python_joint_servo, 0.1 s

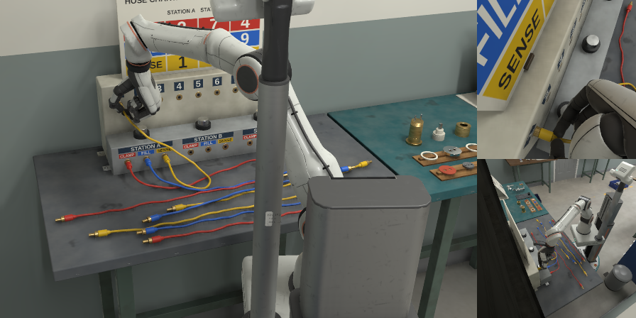R joints -45 30 66 -30 81 109, 596 521 166, 15 68 -72, 23 -73 -64, 0, tips 23 55 153, 26 77 156, 9 64 89, -15 60 80, -31 60 72. Torso joints 451. Base. Camera -1029 271 926, 87 -5 -49, -5 -100 2
arm.servo_j([-0.781, 0.531, 1.159, -0.520, 1.407, 1.894])
arm.gripper.move(0.000)
arm.move_thumb(0.023, 0.055, 0.153)
arm.move_index(0.026, 0.077, 0.156)
arm.move_middle(0.009, 0.064, 0.089)
arm.move_ring(-0.015, 0.060, 0.080)
arm.move_little(-0.031, 0.060, 0.072)
torso.move(0.451)
base.move(0.000, 0.000, 0.000)

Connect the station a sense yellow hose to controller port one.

arm.servo_j([-0.779, 0.544, 1.139, -0.523, 1.419, 1.885])
arm.gripper.move(0.001)
arm.move_thumb(0.027, 0.072, 0.145)
arm.move_index(0.030, 0.060, 0.146)
arm.move_ring(-0.015, 0.061, 0.079)
arm.move_little(-0.030, 0.059, 0.072)
base.move(0.000, 0.000, 0.001)
